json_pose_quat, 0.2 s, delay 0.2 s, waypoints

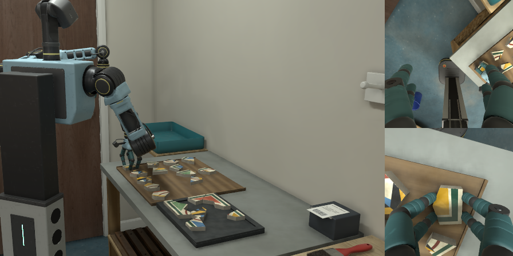R 402 -145 29, 0 1 -100, 52 85 0, 37, tips 19 -26 131, 19 27 131, -19 28 131, -19 -27 131. L 511 55 327, 0 0 -100, 0 -100 0, 112, tips 19 66 131, 19 -66 131, -19 -66 131, -19 66 131. Base. Camera -1296 -1051 636, 92 33 -22, 34 -94 2
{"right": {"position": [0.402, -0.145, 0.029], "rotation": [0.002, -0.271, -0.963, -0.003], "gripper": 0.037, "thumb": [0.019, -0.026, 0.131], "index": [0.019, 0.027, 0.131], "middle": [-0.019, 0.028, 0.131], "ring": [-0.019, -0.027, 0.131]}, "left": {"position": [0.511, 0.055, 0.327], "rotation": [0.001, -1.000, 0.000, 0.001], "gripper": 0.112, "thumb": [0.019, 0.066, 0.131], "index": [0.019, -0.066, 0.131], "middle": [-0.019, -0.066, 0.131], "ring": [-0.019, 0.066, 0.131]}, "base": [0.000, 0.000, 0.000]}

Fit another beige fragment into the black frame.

{"right": {"position": [0.402, -0.150, 0.050], "gripper": 0.022, "thumb": [0.019, -0.018, 0.128], "index": [0.019, 0.011, 0.126], "middle": [-0.019, 0.011, 0.126], "ring": [-0.019, -0.010, 0.126]}, "left": {"position": [0.511, 0.054, 0.327], "rotation": [0.001, -1.000, 0.000, 0.000]}}
